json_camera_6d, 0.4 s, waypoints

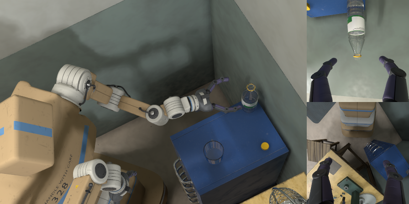R -90 305 1502, 15 38 91, 34 -89 31, 126, tips 0 -74 146, 0 74 147. L 298 -32 1728, 94 -23 24, -31 -86 41, 109, tips 0 63 146, 0 -62 147. Camera 1810, -15 -38 -91
{"right": {"position": [-0.090, 0.305, 1.502], "rotation": [-0.928, -0.264, 0.263, 0.341, -0.886, 0.315], "gripper": 0.126, "thumb": [0.000, -0.074, 0.146], "index": [0.000, 0.074, 0.147]}, "left": {"position": [0.298, -0.032, 1.728], "rotation": [-0.111, 0.457, 0.882, -0.309, -0.860, 0.407], "gripper": 0.109, "thumb": [0.000, 0.063, 0.146], "index": [0.000, -0.062, 0.147]}}

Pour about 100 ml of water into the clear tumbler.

{"right": {"position": [-0.090, 0.305, 1.502], "rotation": [-0.928, -0.263, 0.264, 0.341, -0.886, 0.314], "gripper": 0.126, "thumb": [0.000, -0.074, 0.146], "index": [0.000, 0.074, 0.147]}, "left": {"position": [0.345, -0.014, 1.798], "rotation": [-0.112, 0.458, 0.882, -0.306, -0.860, 0.408], "gripper": 0.090, "thumb": [0.000, 0.053, 0.147], "index": [0.000, -0.052, 0.147]}}
